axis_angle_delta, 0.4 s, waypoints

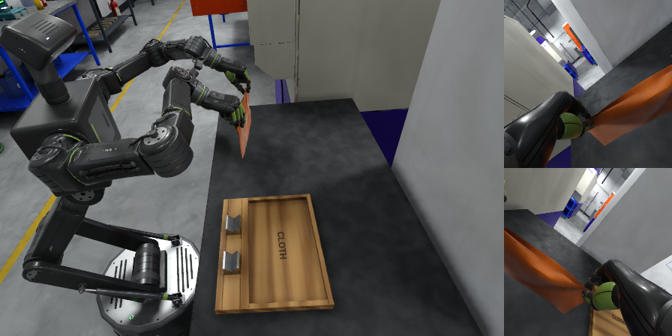R 510 -70 194, 24 -7 -97, 94 -24 25, 0, tips 16 46 123, 15 62 125, 7 45 62, -10 43 56, -22 42 51. L 573 153 194, 25 -8 -97, -93 25 -26, 0, tips 16 -49 124, 16 -64 125, 7 -45 63, -10 -43 56, -22 -42 51. Base. Camera 426 -874 709, 11 75 -65, 97 -21 -8

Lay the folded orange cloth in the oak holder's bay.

right position: 0.2 -0.6 -0.1; rotation: 0.95 0.32 -0.04 0.4; thumb: 0.0 0.8 -0.4; index: 0.1 -0.9 -0.3; middle: 0.0 0.0 0.1; ring: 0.0 0.0 0.0; little: 0.1 -0.1 0.1
left position: 0.2 -0.6 0.0; rotation: 0.95 0.32 -0.05 0.4; thumb: 0.0 -0.9 -0.3; index: 0.1 1.0 -0.3; middle: 0.0 0.1 0.0; ring: 0.0 0.0 0.0; little: 0.1 0.1 0.1
base: 1.3 -6.9 -6.8
